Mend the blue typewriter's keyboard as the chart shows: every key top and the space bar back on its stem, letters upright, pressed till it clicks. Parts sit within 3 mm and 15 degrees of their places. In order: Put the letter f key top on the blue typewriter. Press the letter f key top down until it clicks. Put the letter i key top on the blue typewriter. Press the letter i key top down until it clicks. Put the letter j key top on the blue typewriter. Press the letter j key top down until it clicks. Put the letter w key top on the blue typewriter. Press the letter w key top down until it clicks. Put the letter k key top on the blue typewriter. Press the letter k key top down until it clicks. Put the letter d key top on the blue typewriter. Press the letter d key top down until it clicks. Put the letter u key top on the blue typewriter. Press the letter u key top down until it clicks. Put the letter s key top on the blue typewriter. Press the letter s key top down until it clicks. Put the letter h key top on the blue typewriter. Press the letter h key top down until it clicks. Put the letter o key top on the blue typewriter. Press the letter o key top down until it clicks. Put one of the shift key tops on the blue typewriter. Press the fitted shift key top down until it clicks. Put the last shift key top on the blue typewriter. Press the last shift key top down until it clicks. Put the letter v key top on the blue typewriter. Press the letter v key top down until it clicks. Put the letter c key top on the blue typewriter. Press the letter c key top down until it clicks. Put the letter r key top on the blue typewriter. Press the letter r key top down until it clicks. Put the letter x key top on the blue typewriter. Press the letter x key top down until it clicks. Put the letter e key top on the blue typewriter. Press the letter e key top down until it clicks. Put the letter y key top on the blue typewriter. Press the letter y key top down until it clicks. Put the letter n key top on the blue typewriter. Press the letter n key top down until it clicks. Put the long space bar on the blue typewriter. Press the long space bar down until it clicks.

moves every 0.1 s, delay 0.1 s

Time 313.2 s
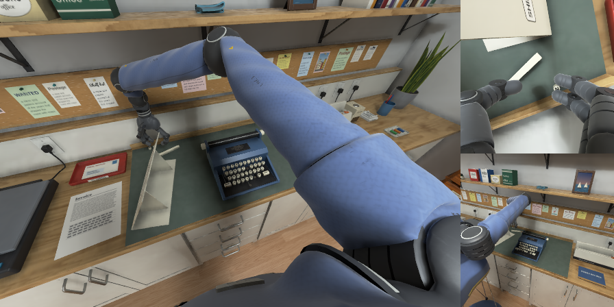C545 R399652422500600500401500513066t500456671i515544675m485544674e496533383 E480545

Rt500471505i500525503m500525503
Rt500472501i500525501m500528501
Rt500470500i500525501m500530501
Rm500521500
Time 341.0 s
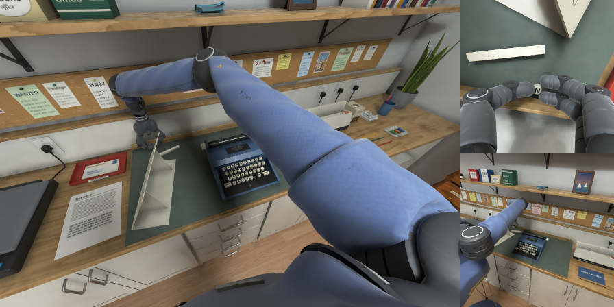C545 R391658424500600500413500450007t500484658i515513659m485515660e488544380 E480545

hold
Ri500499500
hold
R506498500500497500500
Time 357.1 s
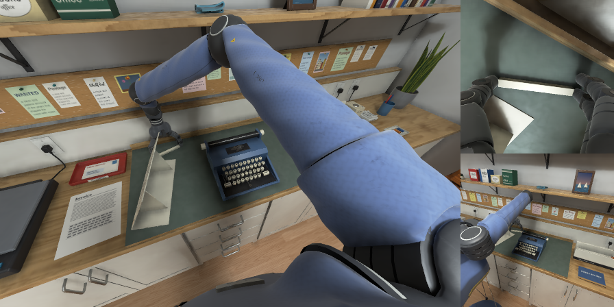C545 R409663423500600501572499569136t500419677i515576678m485577678e500526383 E480545

R499488498t500504501m500495501
R500481498t500505501i500497501
R500480498
R500482499
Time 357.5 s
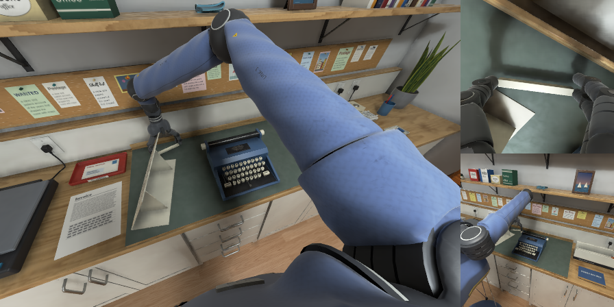C545 R409657423500600500572500569133t500419677i515572679m485577678e501523383 E480545

R499489499
R499495499
hold
R500499499
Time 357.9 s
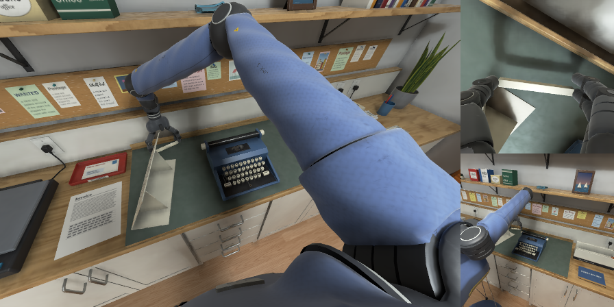C545 R409655423500600500572500569133t500420677i515571679m485578678e502521383 E480545

R501499499500501500500
R505496497499507500500
R511492495497515500500
R516489493495522500500
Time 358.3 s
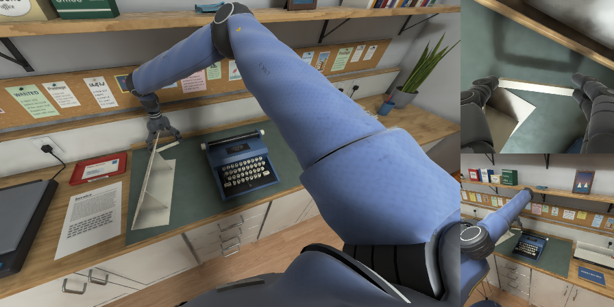C545 R411654423500600499577501564133t500420677i515571679m485578678e503521383 E480545

R519488492495526501500
R521487491495529502500
R521486490496529503500
R521486489497529503500
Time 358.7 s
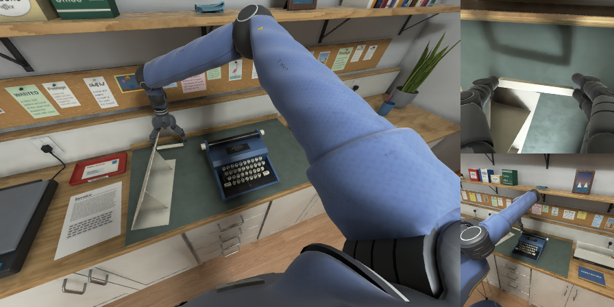C545 R420649419495600493597507524133t500420677i515571679m485578678e521523389 E480545

R520486487498529503500
R519484484499530502500
R518483482501531501500
R517482480501533499500
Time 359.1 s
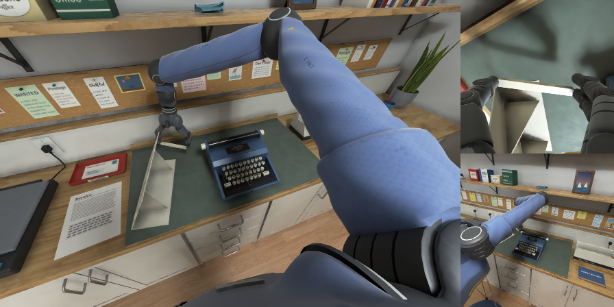C545 R428643413488599497598511481133t500420677i515571679m485578678e539524393 E480545

R517481479501534498500m500493501
R520479479500533497500e516492499
R524478479500531497500e515485497
R528478479500529497500e516475494
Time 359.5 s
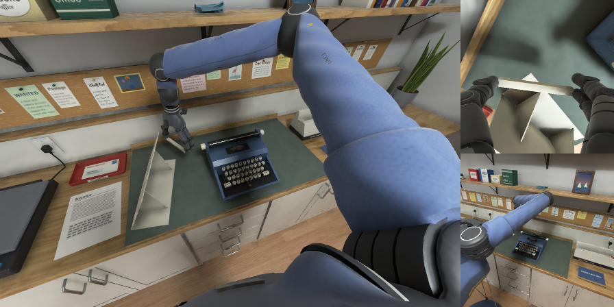C545 R435636406490599502581509442133t500419677i515571679m485577677e546522393 E480545

R532480479499527497500e520477494
R537479478499527497500e523469490
R542481477499527498500e530473490
R543481475500526499500e534481491
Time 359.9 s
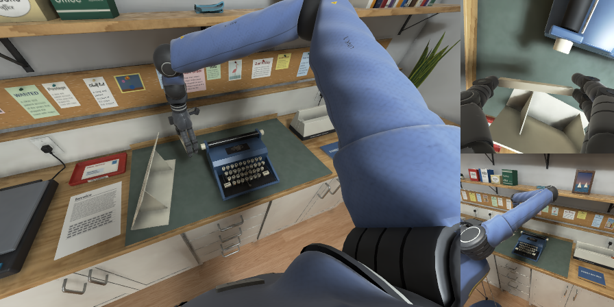C545 R452626396495600506548508413133t500419677i515571679m485577677e559508389 E480545

R543484475500525499500e535485491
R540488477499523499500e530479488
R537491478499522499500e528483489
R536495478499521499500e529494493
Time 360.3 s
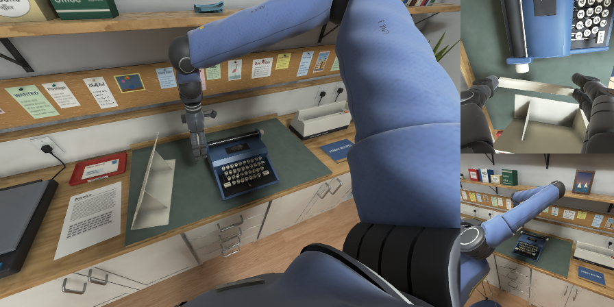C545 R469621387497600508515508401133t500419677i515571679m485577677e573500385 E480545

R536500479499521499500e531503496
R536504481498522499500e531508497
R536507481498523499500e531511497
R539511480498525500500e534512495
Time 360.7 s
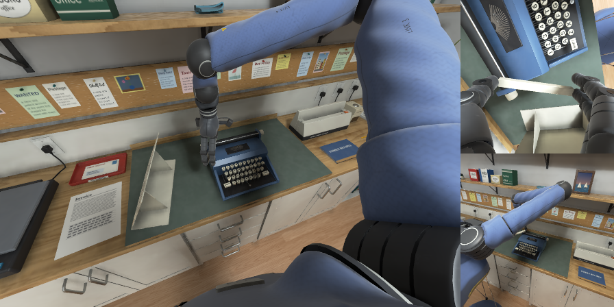C545 R484623379499600507483507402133t500419677i515571679m485577677e586502383 E480545

R542514479498528500500
R543517478497529500500
R543519478497529500500
R541520478498529500500e539520491
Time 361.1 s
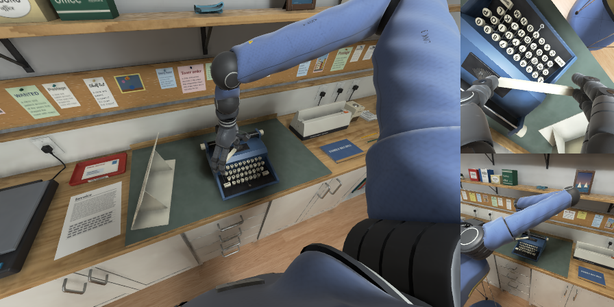C545 R502631371500600504445503417133t500419677i515571679m485577677e602509380 E480545

R537520477498528500500e535520491
R533519477498526500500e533521491
R531520478498524500500e533521490
R526521481498521500500
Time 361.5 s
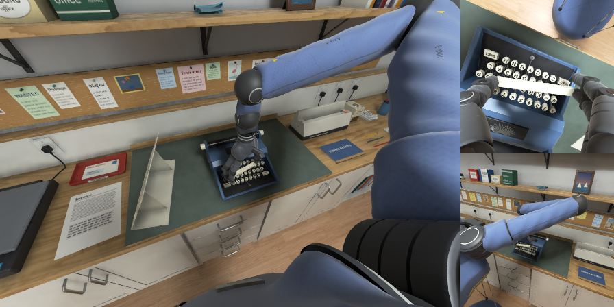C545 R516638363501600502420501440133t500419677i515571679m485577677e613515378 E480545

R520523485499516500500
R512522491500509500500
R505520496
R500518498
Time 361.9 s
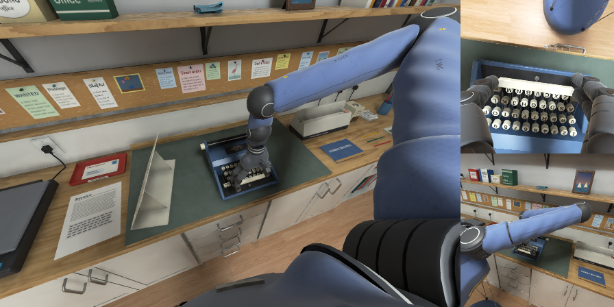C545 R523649358500600500409500458133t500419677i515571679m485577677e621525376 E480545

R499515499500500500500
R499509499
R500503499
Re503499498
